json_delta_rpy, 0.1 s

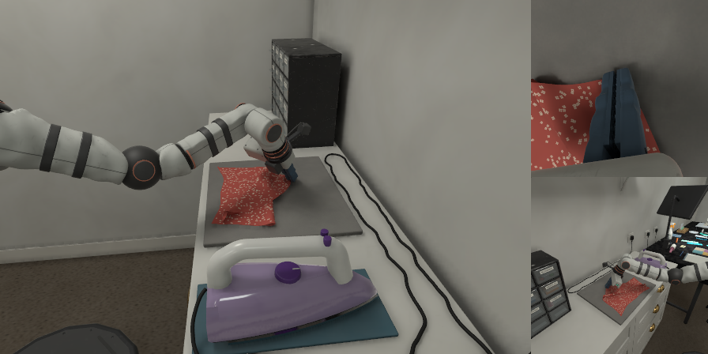R 626 -400 30, 56 2 -83, 1 -100 -2, 1. Camera -26 -838 459, 68 55 -48, 62 -78 -1

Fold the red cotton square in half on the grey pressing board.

{"arm": {"position": {"x": -5.6, "y": 2.6, "z": 14.1}, "rotation": {"roll": -0.8, "pitch": -0.4, "yaw": 1.5}, "grip": 0.00}}
